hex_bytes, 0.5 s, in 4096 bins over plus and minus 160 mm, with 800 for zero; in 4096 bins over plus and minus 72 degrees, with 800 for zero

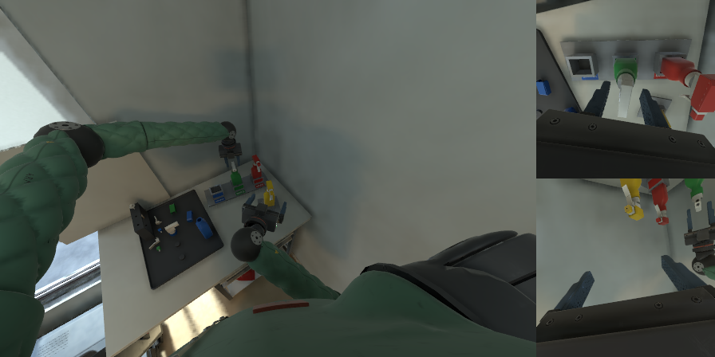R 3 551 369, 28 36 89, -95 0 30, 110. L -190 683 704, 0 100 0, 98 0 20, 49. Base. Camera 899, 0 75 66, 100 0 0

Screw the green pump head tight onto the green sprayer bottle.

8008008008008008000007FF7FF8087FE8074FA013800800800
